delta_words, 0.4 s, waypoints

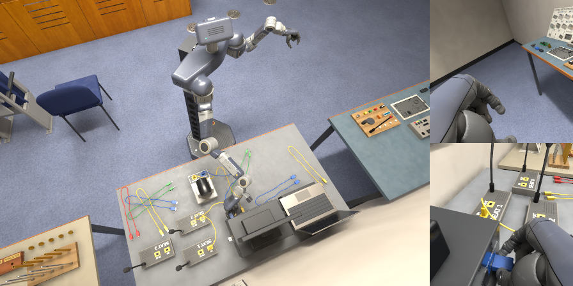R 106 1349 160, 19 82 -54, -93 -3 -37, 1, tips 8 41 121, 14 70 126, 6 45 63, -10 43 55, -22 42 51. L 537 1047 1232, 43 88 -19, -87 34 -36, 19, tips 15 -23 124, 15 -71 126, 6 -44 74, -10 -40 66, -21 -39 60. Base. Camera 1477, 0 90 43, 100 0 0

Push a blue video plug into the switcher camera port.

R down 1 away 1 ccw 1 close 1t510524488i508458481m500500500r500500500l501499500 L right 2 near 2 tipaway 0 close 1t501499500i500501500m500500500r500499500l500500499 B500500501
